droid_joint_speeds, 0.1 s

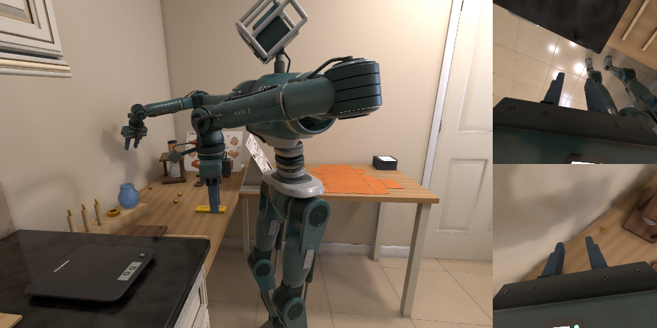R joints 93 62 -101 71 -118 71 74, 571 -565 287, 29 -46 -84, -85 -53 0, 38. L joints 108 66 -114 123 92 -80 36, 371 272 271, -1 0 -100, -35 -94 0, 37. Torso joints 501. Base. Camera 515 830 536, -37 -89 -28, -92 39 -3

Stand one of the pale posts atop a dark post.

[-0.10, -0.51, 0.03, -0.35, -0.09, 0.05, 0.31, 0.66, 0.00, 0.00, 0.00, 0.00, 0.00, 0.00, 0.00, 0.66, 0.000, 0.000, 0.000, 0.00]
